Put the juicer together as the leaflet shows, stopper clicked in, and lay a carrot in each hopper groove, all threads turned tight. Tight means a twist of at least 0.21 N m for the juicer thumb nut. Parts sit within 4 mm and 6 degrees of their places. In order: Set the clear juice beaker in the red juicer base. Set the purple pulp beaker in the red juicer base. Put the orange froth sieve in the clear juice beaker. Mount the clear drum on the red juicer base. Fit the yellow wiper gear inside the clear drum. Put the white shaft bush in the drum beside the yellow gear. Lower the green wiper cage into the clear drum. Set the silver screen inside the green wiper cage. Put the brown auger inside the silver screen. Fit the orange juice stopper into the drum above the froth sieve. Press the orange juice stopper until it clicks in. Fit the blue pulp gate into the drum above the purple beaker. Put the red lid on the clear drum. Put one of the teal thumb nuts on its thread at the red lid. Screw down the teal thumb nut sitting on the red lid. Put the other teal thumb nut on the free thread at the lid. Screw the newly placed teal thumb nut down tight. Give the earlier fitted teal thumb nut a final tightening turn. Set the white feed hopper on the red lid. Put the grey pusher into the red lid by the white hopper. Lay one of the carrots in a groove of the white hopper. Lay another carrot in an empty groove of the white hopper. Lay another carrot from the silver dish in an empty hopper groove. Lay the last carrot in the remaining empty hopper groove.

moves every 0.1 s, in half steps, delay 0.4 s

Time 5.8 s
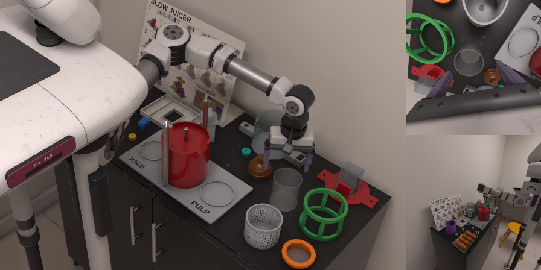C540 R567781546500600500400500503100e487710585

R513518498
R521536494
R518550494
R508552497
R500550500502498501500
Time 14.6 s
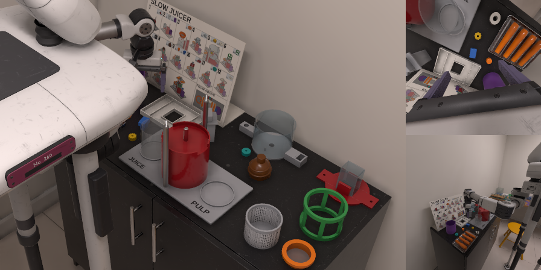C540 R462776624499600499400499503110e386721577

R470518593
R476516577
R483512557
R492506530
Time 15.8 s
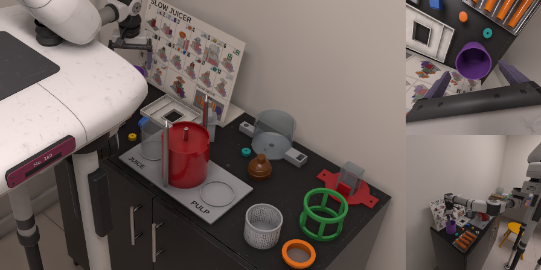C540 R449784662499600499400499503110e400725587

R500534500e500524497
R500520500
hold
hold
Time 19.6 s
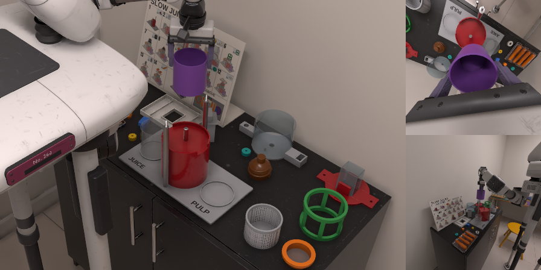C540 R500725582499600500400499502091e412689584

R540576434e565540529
R534590445e562550529
R530598452
R528596455
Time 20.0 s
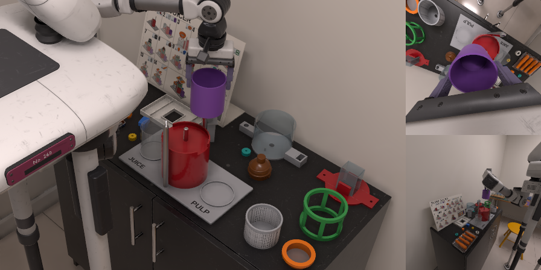C540 R511728565499600500400499502091e426687587

R520588467
R511578481
R505572494
R501570498
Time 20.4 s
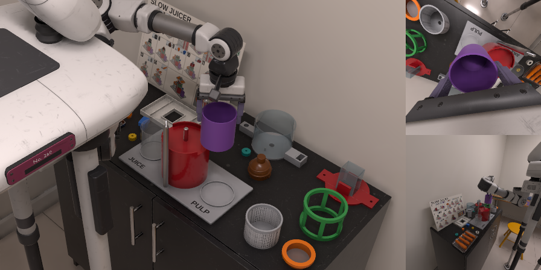C540 R519746552499600500400499502091e439694592

R500568500
R500568500
R500568500
R500566500
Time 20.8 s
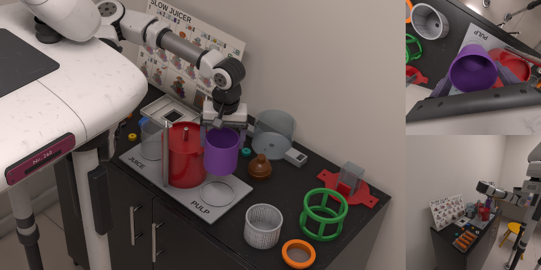C540 R522764547499600500400499503091e446700594

R500560500
R500552500
R500530500
hold
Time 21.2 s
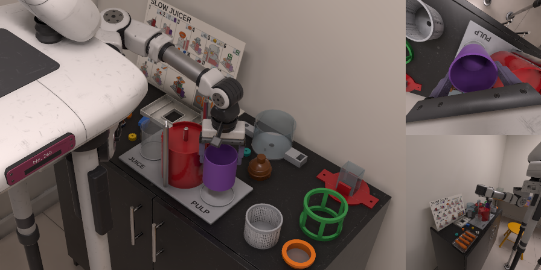C540 R522781547499600500400499503091e448707596

hold
hold
R499500502
R499504502
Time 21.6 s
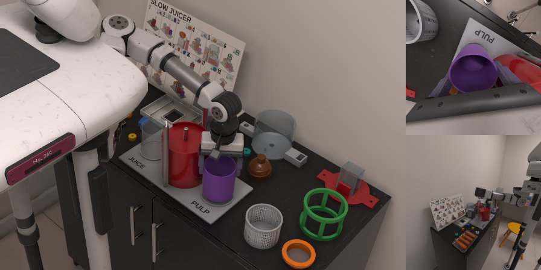C540 R522790547499600500400499503091e449712597

R500512500
R500516500
R500518500
R500514500
hold
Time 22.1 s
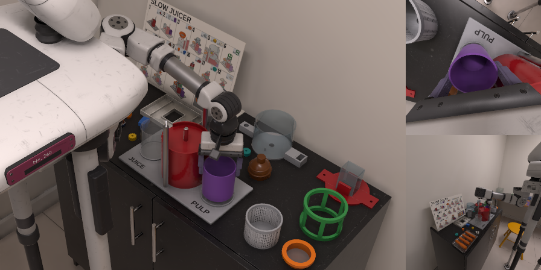C540 R522790547499600500400499503091e449712597

hold
R500500500
hold
R500500500500500500513
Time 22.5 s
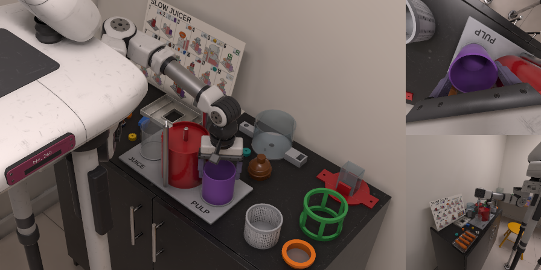C540 R522794547499600500400499503091e450714597

hold
hold
hold
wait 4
R500474500
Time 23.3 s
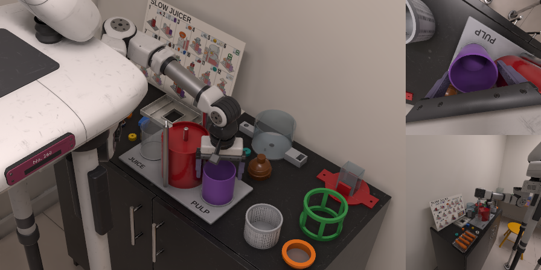C540 R522794547499600500400499503104e450714597

R500448500
R498426499
R501420496500500500504
R513426488
R529442472
R550476451
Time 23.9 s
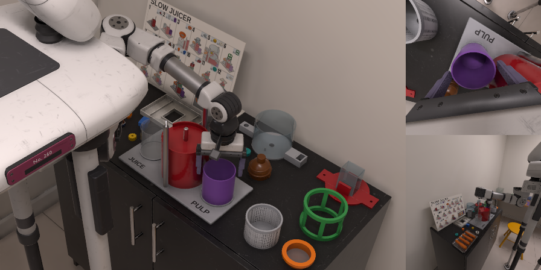C540 R522788547499600500400499503104e449711597

R564510434
R571526429
R572528428
R571528426
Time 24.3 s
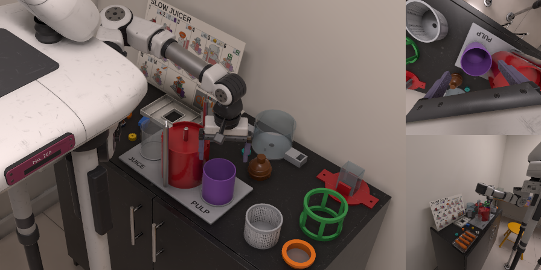C540 R525773545500600500400500502108e451703595

R571528426
R572528428
R572528428
R572528428
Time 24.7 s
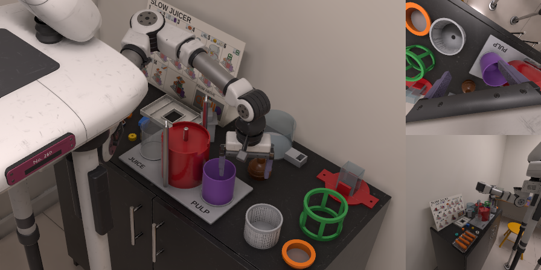C540 R539777530499600500400499503108e474704590

R571528429
R570528428
R568532430
R557546443
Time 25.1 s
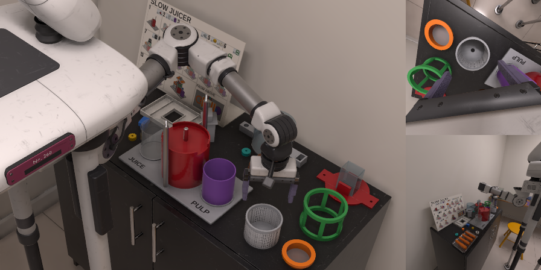C540 R554783515499600501400499503108e495708580

R538562462
R520564483
R507552495
R500530500
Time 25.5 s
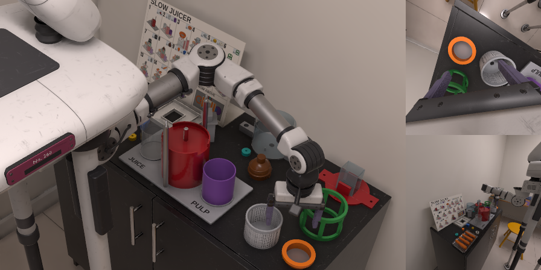C540 R567788502499600501400499503108e511714566

hold
hold
hold
hold
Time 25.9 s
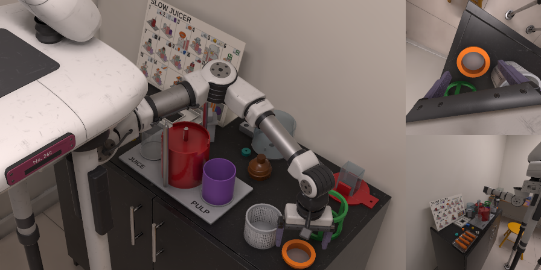C540 R575801495499600501400499503108e517721560

R500518500
R500536500
R500544500
R500538500
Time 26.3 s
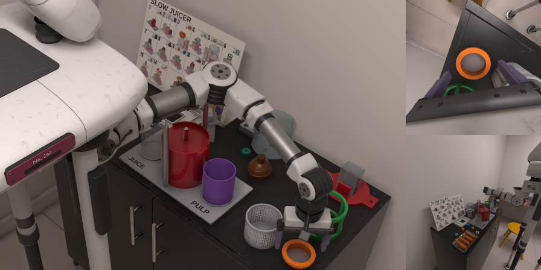C540 R575803495500600501400500503108e517722560

R500522500
R500508500
hold
R500500500500500500475
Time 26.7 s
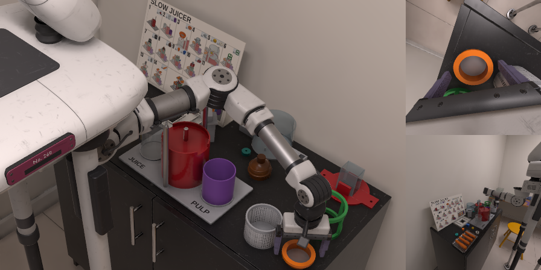C540 R575809495500600501400500503108e518725560

hold
hold
hold
hold
hold
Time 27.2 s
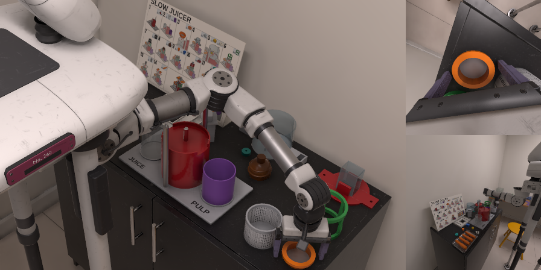C540 R575812495500600501400500503108e518726559

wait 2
R499472502
R496442502
R492414506
R487404512
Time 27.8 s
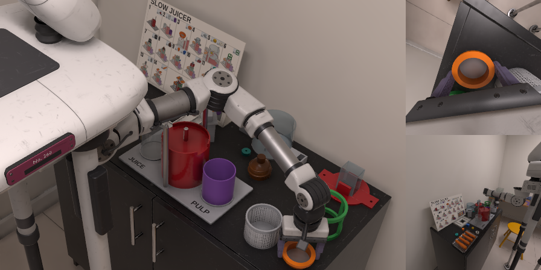C540 R575811495500600501400500503086e518726559

R472404526
R458416540
R445432555e442464556
R434444565
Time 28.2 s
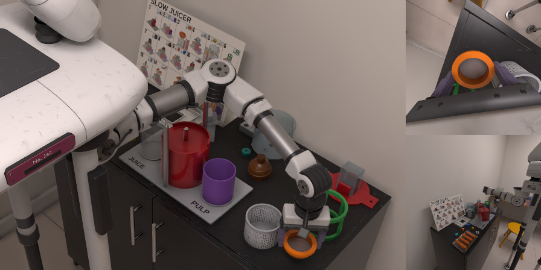C540 R574798496500600501400500503086e516721561

R429450568
R429450568
R430450566
R430448566
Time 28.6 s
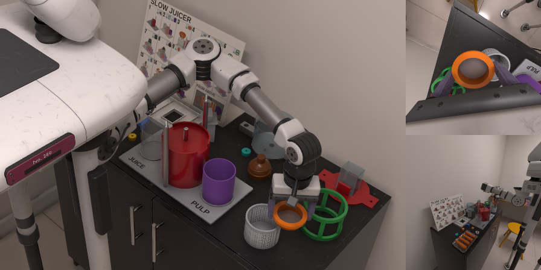C540 R564782505500600501400500503086e507710570

R429450568
R429450568
R430450569
R430448569
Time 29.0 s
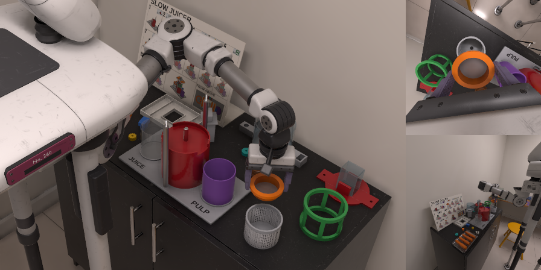C540 R549771519500600500400500503086e489704583

R429448568
R430450566
R430450566
R430450569
